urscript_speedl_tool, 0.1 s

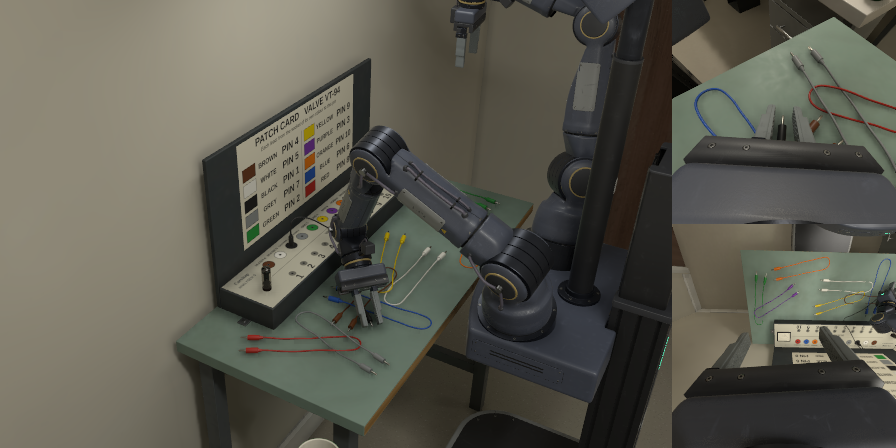R 319 646 1794, 0 100 0, -42 0 -91, 100. L 80 1092 1325, 22 64 -73, -96 1 -29, 24. Base. Camera 1110, 0 53 85, 100 0 0

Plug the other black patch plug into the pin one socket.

speedl(in_tool([0.000, 0.000, 0.000, 0.00, 0.00, 0.00]), a=5) # right
rq_move(23) # right
speedl(in_tool([-0.005, -0.002, -0.092, 0.00, 0.00, 0.00]), a=5) # left
rq_move(198) # left
set_base([0.000, 0.000, 0.00])
